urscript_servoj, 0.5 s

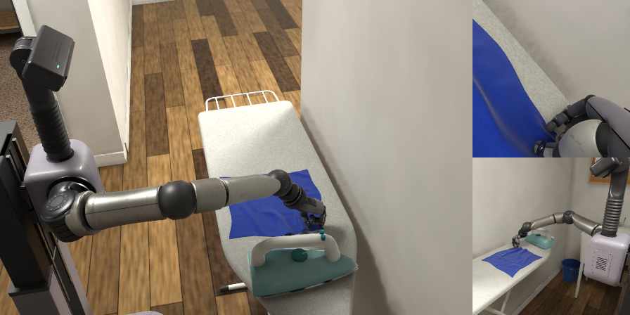R joints 107 19 48 59 95 40 -131, 691 -112 892, 1 0 -100, 100 -6 1, 5, tips 13 33 104, 12 64 105, 5 37 63, -8 34 56. Torso joints 723. Camera 375 -1094 1892, 9 80 -59, 99 -16 -6
servoj([1.8599, 0.3332, 0.8424, 1.0383, 1.6509, 0.6973, -2.2810])
rq_move(240)
set_thumb([0.013, 0.033, 0.104])
set_index([0.012, 0.064, 0.105])
set_middle([0.005, 0.037, 0.063])
set_ring([-0.008, 0.034, 0.056])
set_torso([0.723])

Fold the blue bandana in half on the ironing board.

servoj([1.8498, 0.3309, 0.8441, 1.0303, 1.6568, 0.6996, -2.2900])
rq_move(254)
set_thumb([0.013, 0.041, 0.105])
set_index([0.013, 0.063, 0.105])
set_ring([-0.008, 0.033, 0.055])
